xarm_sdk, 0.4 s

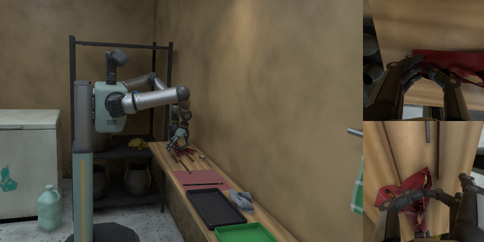R 490 -53 45, -14 1 -99, -99 1 14, 0, tips 0 -8 128, 23 79 145, 0 7 130, -23 79 145. L 513 161 25, 2 4 -100, 2 -100 -4, 2, tips 0 10 145, 23 -9 147, 0 -10 147, -23 -9 146. Base. Camera -91 -1903 691, 29 93 -23, 96 -29 6
right.set_servo_cartesian([490.4, -52.5, 44.7, 172.2, 0.2, -90.6])
right.set_gripper_position(0)
right.move_thumb(0.0, -8.5, 128.0)
right.move_index(23.0, 78.7, 144.7)
right.move_middle(0.0, 7.0, 130.4)
right.move_ring(-23.0, 78.6, 144.5)
left.set_servo_cartesian([513.5, 161.2, 25.0, -177.9, -0.9, 1.1])
left.set_gripper_position(15)
left.move_thumb(0.0, 10.2, 144.6)
left.move_index(23.0, -9.4, 146.5)
left.move_middle(0.0, -9.7, 146.5)
left.move_ring(-23.0, -9.1, 146.1)
base.move(0.0, 0.0, 0.0)

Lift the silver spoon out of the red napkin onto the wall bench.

right.set_servo_cartesian([491.1, -72.1, 47.2, 172.0, 0.1, -90.6])
right.move_thumb(0.0, -3.8, 125.2)
right.move_index(23.0, 78.4, 144.9)
right.move_middle(0.0, -1.9, 124.5)
right.move_ring(-23.0, 79.1, 144.3)
left.set_servo_cartesian([511.2, 162.5, 13.9, -177.3, -0.5, 1.0])
left.set_gripper_position(129)
left.move_thumb(0.0, 26.6, 149.9)
left.move_index(23.0, -9.0, 146.5)
left.move_middle(0.0, -9.4, 146.4)
left.move_ring(-23.0, -9.5, 146.0)
base.move(0.0, -0.1, 0.0)
